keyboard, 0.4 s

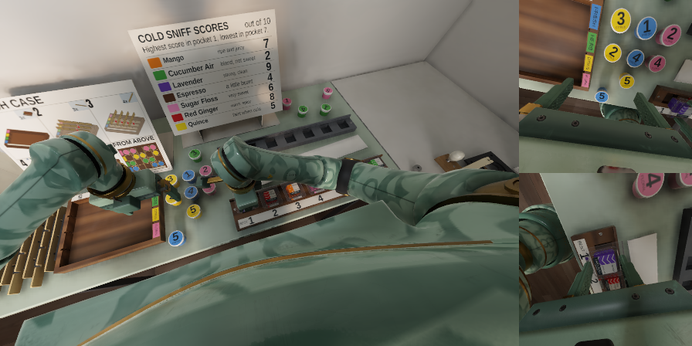R -41 481 168, 0 100 1, -31 -1 95, 48. L -274 431 138, 0 100 0, 95 0 30, 110. Base. Camera 573, 0 89 46, 100 0 0

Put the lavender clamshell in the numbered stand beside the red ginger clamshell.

R> f26 x8
